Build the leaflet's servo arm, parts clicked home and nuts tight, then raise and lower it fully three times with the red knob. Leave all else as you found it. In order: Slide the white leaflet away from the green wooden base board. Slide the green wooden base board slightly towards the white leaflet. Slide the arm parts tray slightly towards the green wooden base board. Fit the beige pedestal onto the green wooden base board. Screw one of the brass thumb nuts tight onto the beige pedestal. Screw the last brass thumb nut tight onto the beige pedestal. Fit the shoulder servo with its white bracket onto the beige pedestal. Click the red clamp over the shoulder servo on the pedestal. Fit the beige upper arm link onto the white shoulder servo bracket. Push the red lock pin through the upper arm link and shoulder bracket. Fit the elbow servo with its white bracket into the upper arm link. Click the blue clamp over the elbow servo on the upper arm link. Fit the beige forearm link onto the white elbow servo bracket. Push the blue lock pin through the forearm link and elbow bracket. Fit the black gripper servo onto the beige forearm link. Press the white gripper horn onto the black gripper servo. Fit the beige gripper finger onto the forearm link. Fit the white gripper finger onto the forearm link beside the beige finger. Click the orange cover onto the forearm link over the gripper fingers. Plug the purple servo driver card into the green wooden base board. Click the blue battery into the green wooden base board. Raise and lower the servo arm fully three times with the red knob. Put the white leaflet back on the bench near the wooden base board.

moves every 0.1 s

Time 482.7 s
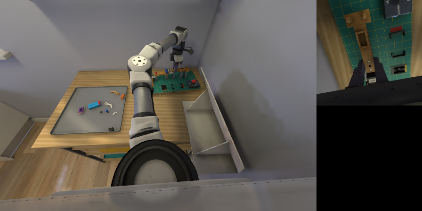C554 R530619415500600499515499401021e483563339 E497554

R500503500
R500506500
R500506500
hold
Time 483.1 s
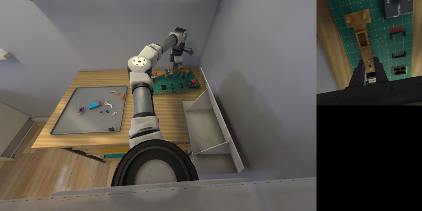C554 R531621415500600499515499401021e483563339 E497554

hold
R500502500499500500510
R500502500499500500509
hold
hold
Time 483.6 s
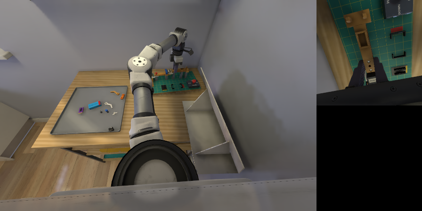C554 R531621415500600499515499401028e483563339 E497554

hold
R500501500
R500499500
R500494500
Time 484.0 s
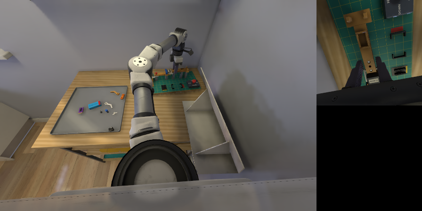C554 R531621415500600498515498401030e483564339 E497554

R499487499
R492479495
R482475488
R468477478
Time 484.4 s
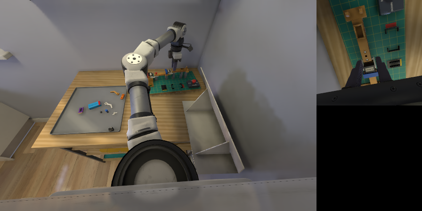C554 R526612411500600499515499401030e479560337 E497554

R456483470500501500500
R448491465
R446499463500501500500
R446505463
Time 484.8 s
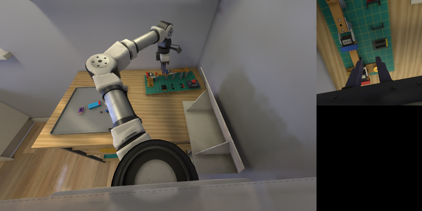C554 R505609397500600500514500401030e455555327 E497554

R446508463499501500500
R446509463499502500500e451506461
R446510463
R446510463
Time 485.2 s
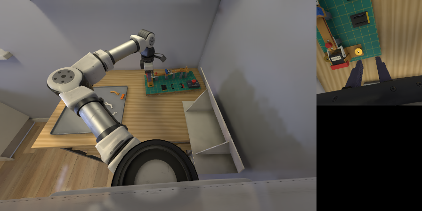C554 R484613382500600500512500401030e435557311 E497554

R446510464499501500500
R447510464
R447510464
R446509463500501500500
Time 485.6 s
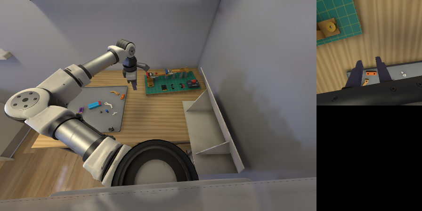C554 R462617367500600500511500401030e421559292 E497554

R446509463
R447509463499501500500
R447510463499501500500
R447512464
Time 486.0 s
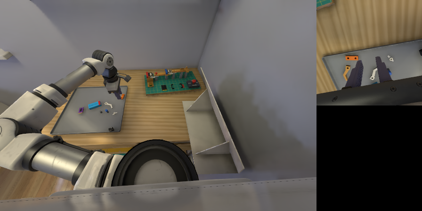C554 R441621352500600500509500400030e412561270 E497554

R450515465500501500500
R456517469
R464518475500501500500
R475517483
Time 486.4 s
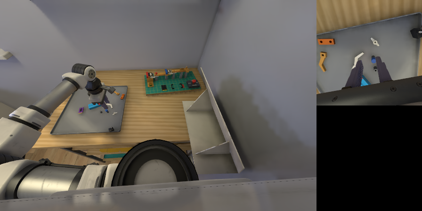C554 R424627341501600501508500400030e410565253 E497554

R485515490
R494510496
R498504499
hold
hold
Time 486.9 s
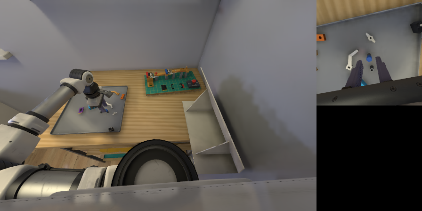C554 R422631339501600500508500400030e409567250 E497554

R500504500499500501494
R500509500
R500512500
R500512500
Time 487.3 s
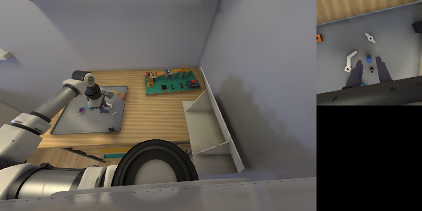C554 R421634339500600499508499400028e409568251 E497554

R500507500
R500503500
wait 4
R500500500500500500475
hold
hold
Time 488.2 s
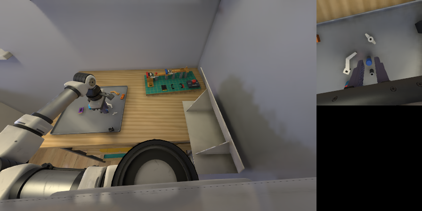C554 R421636339500600500508500400024e409569251 E497554

hold
hold
hold
R500496500
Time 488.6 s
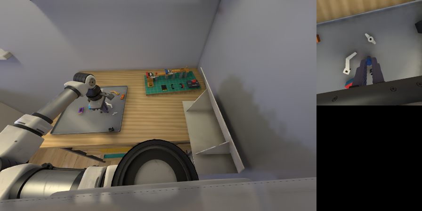C554 R421636339500600500508500400012e409569251 E497554

R500490501
R504482503
R511476508
R524473517
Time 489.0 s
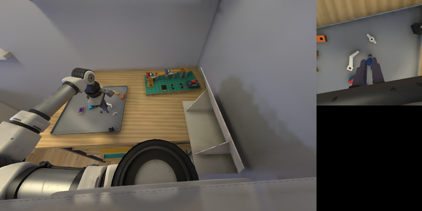C554 R423629340500600499508500400012e410566252 E497554

R538475526
R548478533500499500500e506490544
R552482536e508493547
R552485537
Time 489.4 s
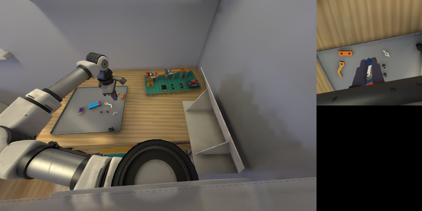C554 R441620352500600499509499400012e412561268 E497554

R552487537
R553489537500499500500
R553489537
R553489537501499500500
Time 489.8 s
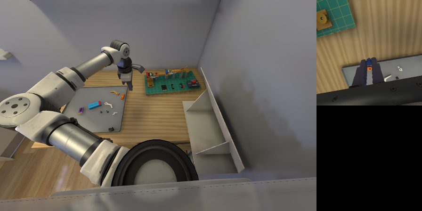C554 R462615367499600499510499401012e420558289 E497554

R553488537501499500500
R553489536
R553489536
R553489537501499500500
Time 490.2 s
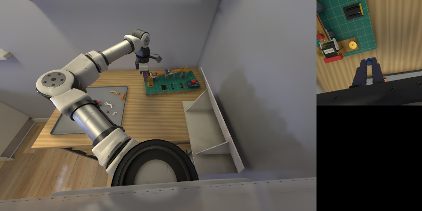C554 R483611382499600499511499401012e433555309 E497554

R553488537
R553489537501499500500
R553489536
R552493536501499500500
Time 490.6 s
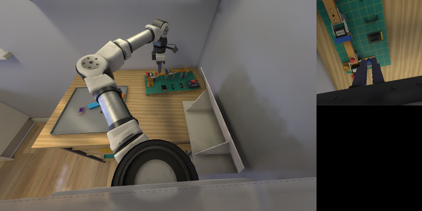C554 R505606397499600499512499401012e453554325 E497554

R552498536
R548505534501499500500
R541512529
R528517521
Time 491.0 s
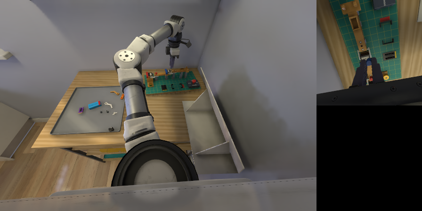C554 R524607411499600499514499401012e477556336 E497554

R516518513
R506514506
R502507502
hold
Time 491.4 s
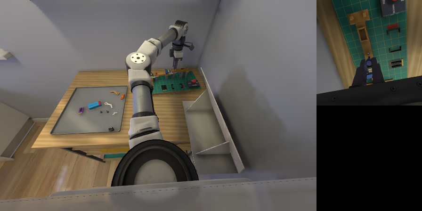C554 R529613414499600499514500401012e483559338 E497554

hold
R499501500500499499500
R499502500
R500503500
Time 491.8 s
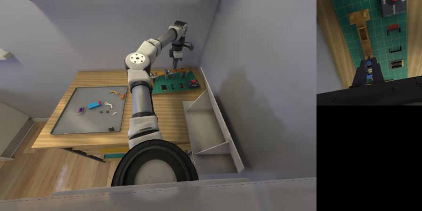C554 R529613414500600500514500401012e482560338 E497554

R500503500
R500504500
R500505500
R500506500
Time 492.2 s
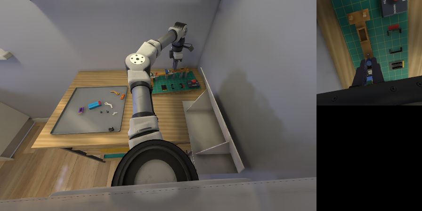C554 R529615414500600500514500401012e482560338 E497554

R500507500
R499509501
R499510501499500500500
R499508501
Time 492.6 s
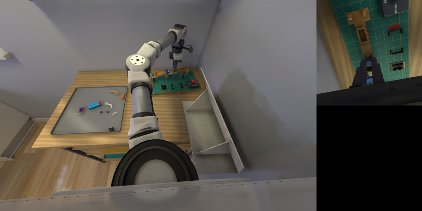C554 R529616415500600499514499401012e482561339 E497554

hold
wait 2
R500508500
R500511500
R500512500
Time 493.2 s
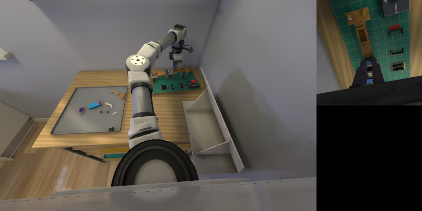C554 R529617415500600499514499401012e482562339 E497554

R500510501
R499511501
R499512500
hold
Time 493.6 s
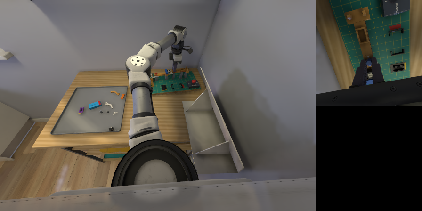C554 R529618415501600499515499401012e482562339 E497554

R500511500
R500506501
R500501500
R500500500
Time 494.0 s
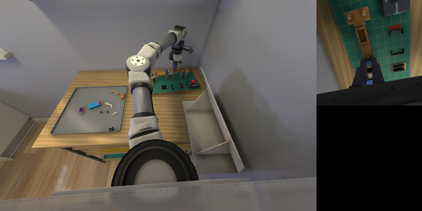C554 R529618414500600499514499401012e482562339 E497554

hold
hold
R500500500500500500511
hold
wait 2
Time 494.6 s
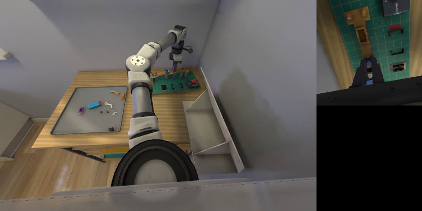C554 R529618414500600499514499401018e482562338 E497554

hold
hold
R500496501
R500490501
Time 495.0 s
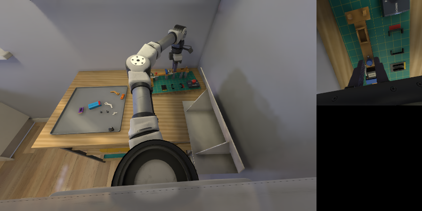C554 R529617414500600499515499401023e482562338 E497554

R495483495
R487479485500499500500
R475481473500497500500
R465487461500496500500
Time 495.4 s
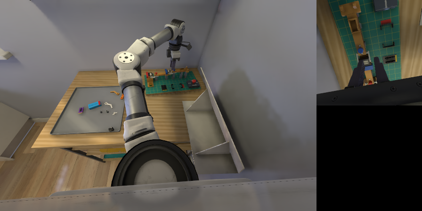C554 R522609407500600499517499401023e473557335 E497554

R457497453500496500500
R455503450500496500500
R455507449499495500500
R455508449499495500500
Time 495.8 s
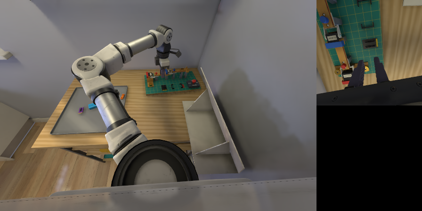C554 R504610387500600500523500403023e448554322 E497554

R455508449499496500500
R455509450499496499500
R455509450499496499500
R454509450499495500500e461505446
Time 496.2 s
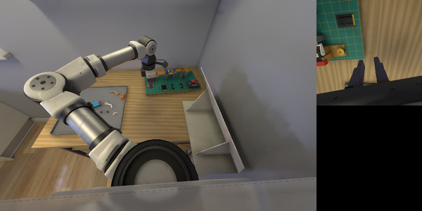C554 R486613366500600500528500404023e428554302 E497554

R454509449499495500500e465506443
R455509449499496500500e468507438
R455508449499496500500
R455509449499496500500
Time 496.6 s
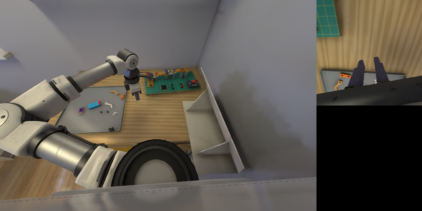C554 R468617346500600500534500406023e415557278 E497554

R454509449499495500500
R454509449499495500500
R455510450499496500500
R456513450499496500500
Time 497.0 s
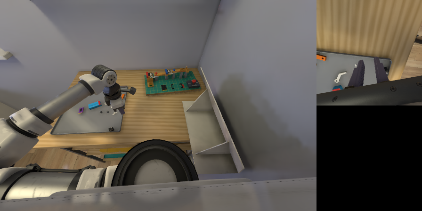C554 R450621325500600500540500408023e410559248 E497554

R459515454499496500500
R464517460500496500500
R473517470
R483517481
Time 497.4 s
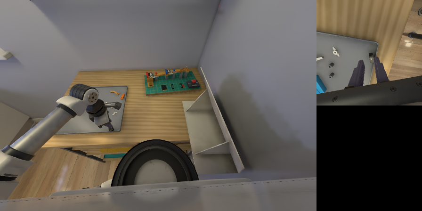C554 R437627311501600501544500410023e413564225 E497554

R491513490499499501500
hold
hold
hold
R500504500500501500500
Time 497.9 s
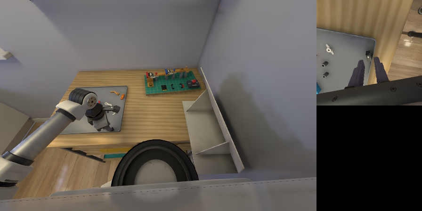C554 R436630309500600500544500410023e414565222 E497554

R500509501500502500500
R500513501500503500500
R500514500
R500513500
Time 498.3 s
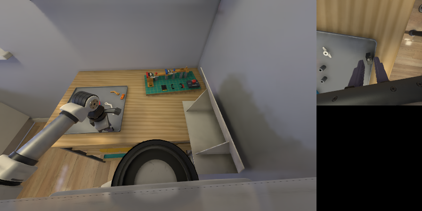C554 R436634309500600500542500409023e414568223 E497554

R500510500
R500506500
hold
hold
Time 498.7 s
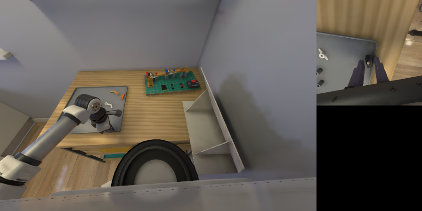C554 R436637309500600500542500409023e414569223 E497554

hold
R500500500500500500477
hold
hold
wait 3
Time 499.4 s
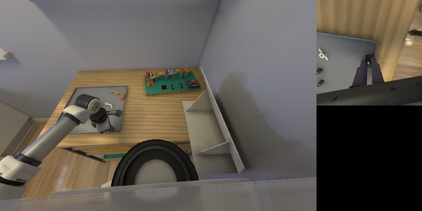C554 R436637309500600500542500409011e414569223 E497554

hold
hold
R500496500
R500490500
R503483503
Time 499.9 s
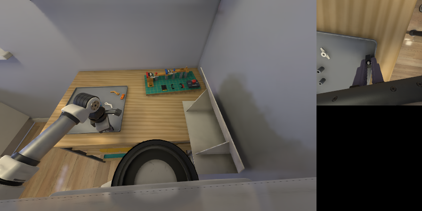C554 R436635309500600500542500409011e414568223 E497554

R509476508500501500500
R520473518500502500500
R532474529500503499500
R542478538500503499500
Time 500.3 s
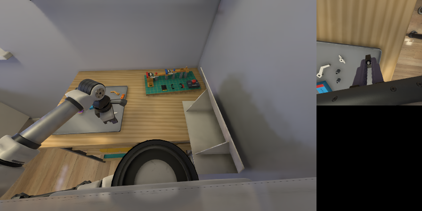C554 R445624318500600500539500408011e412563232 E497554

R546481542500503500500e493492565
R547484542500503500500e498491567
R547487542500504500500
R548488542501504500500
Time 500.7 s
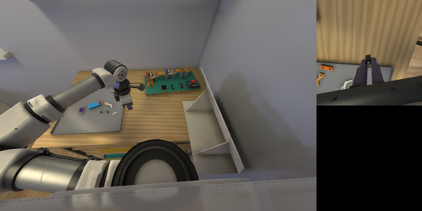C554 R464618335500600499534499406011e411558259 E497554

R548488542501504500500
R548488542501503499500
R548488542500503499500
R547488542500504500500
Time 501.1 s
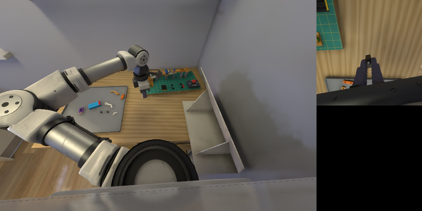C554 R484613352500600499530499405011e419554286 E497554

R547488541501504500500
R547489541501504500500
R547489541501503500500
R547488542501504500500
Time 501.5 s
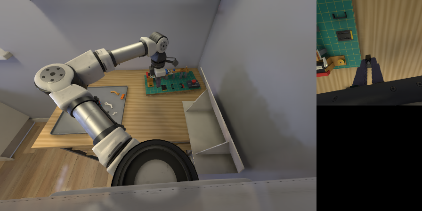C554 R503609369500600499525499403011e433552308 E497554

R547488542501504500500
R547488542501504500500
R547489541500503500500
R546490541500503500500
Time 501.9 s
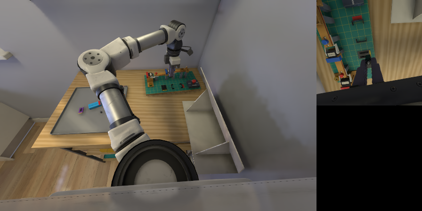C554 R522604386500600498520498402011e453550324 E497554

R546493541501504499500
R543496539501504500500
R537501534501503500500
R528506526501502500500
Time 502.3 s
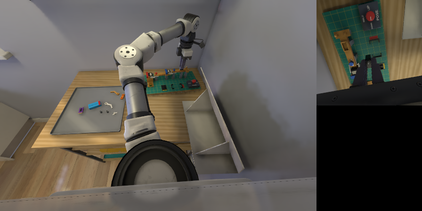C554 R539603400500600498516499401011e476552335 E497554

R517510518
R508509510
R502505504
R500502501
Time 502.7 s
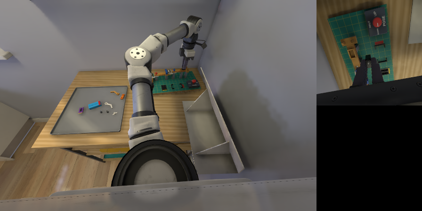C554 R542606404500600499515499401011e483554337 E497554

hold
hold
B504500500
B516499499
B529498498
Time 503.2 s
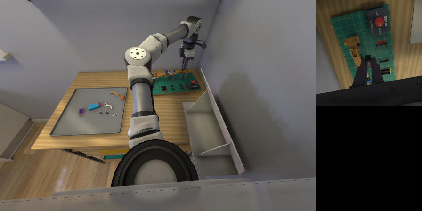C554 R542605404500600500515500401011e483555337 E497554

B535497498
B529498498
hold
hold
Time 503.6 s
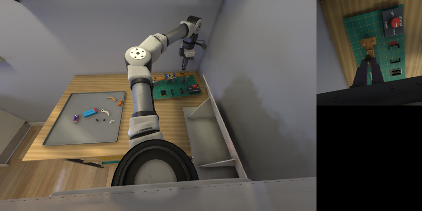C554 R542606404500600499515499401011e483554337 E497554

hold
hold
hold
hold
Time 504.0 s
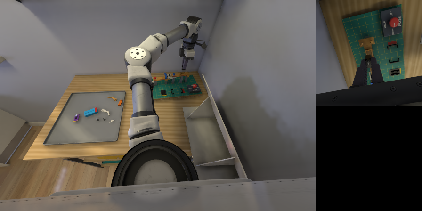C554 R542606404500600499515499401011e483554337 E497554

hold
E504500
E523500
E551499
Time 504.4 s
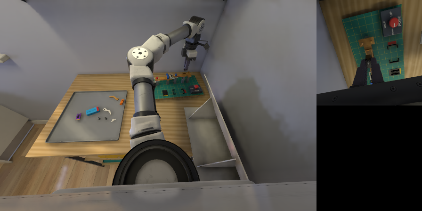C554 R549606402500600499511499401011e487554338 E499554

E576499
E582499
E564499
hold
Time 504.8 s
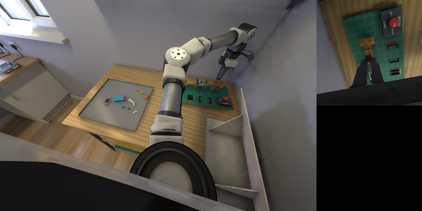C554 R597606380500600499481499402011e519554337 E516554

hold
hold
hold
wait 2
R500504500
